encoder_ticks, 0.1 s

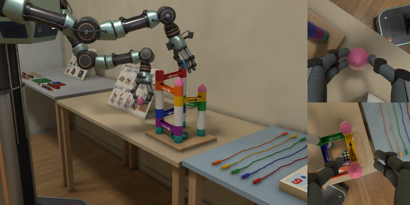R joints 64 -16 41 -2 -82 70, 754 -43 358, 36 17 -92, 52 -85 6, 56, tips 0 -37 146, 12 36 147, -12 36 147. L joints 25 -3 76 17 -106 -10, 525 143 156, -11 -32 -94, -96 27 2, 32, tips 0 25 145, 12 -25 147, -12 -25 146. Torso joints 800. Base. Camera 771 -1382 566, -11 96 -26, 99 12 -1
2775,1871,2512,2023,1114,2846,56,0,-37,146,12,36,147,-12,36,147,2328,2017,2911,2241,847,1933,32,0,25,145,12,-25,147,-12,-25,146,800,0,0,2048

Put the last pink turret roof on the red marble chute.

2769,1871,2516,2022,1116,2845,56,0,-37,146,12,36,147,-12,35,147,2326,2016,2908,2240,853,1931,18,0,13,141,12,-16,144,-12,-16,144,820,0,0,2048
